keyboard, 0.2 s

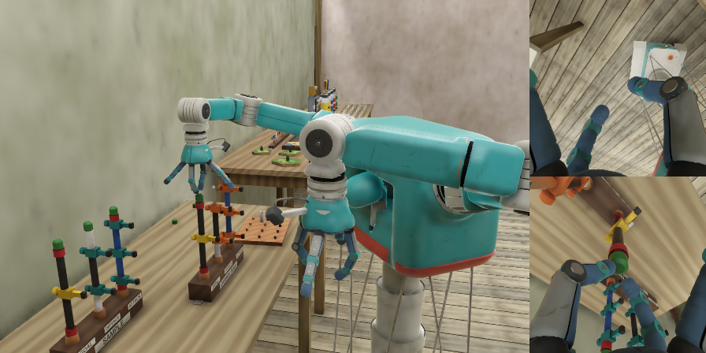R -191 399 1278, 0 100 0, -28 0 -96, 13, tips 0 -12 123, 96 0 108, 0 15 123, -96 0 108. L 89 362 705, 0 100 0, -92 0 40, 30, tips 0 22 123, 96 0 109, 0 -22 123, -96 0 108. Base. Camera 728, -1 28 96, 100 2 0

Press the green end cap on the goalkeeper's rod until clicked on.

R> x7 thumb 0 3 0 middle 0 -3 0
